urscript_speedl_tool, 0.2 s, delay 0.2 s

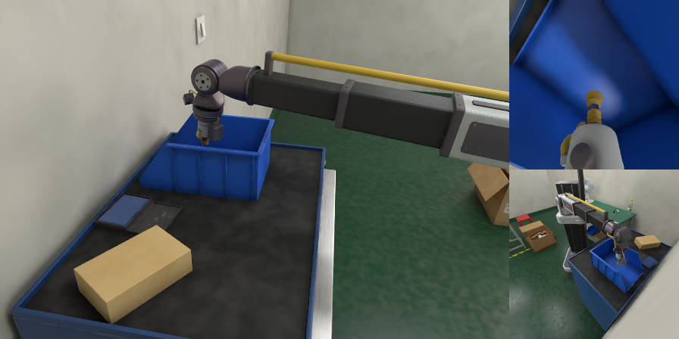R -112 450 859, -11 99 4, 65 4 76, 40. Camera 510, 1 50 87, 100 -2 0

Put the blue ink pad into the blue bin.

speedl(in_tool([0.018, -0.080, -0.163, 0.29, 0.54, 0.26]), a=5)
rq_move(0)
